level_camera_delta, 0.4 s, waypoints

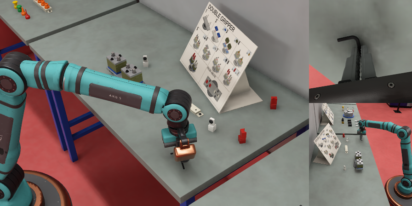R 1 1098 1094, 0 100 0, 98 0 18, 5. Base. Camera 1119, -5 62 79, 100 8 0

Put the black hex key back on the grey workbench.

R500509500500499500496 B500500500
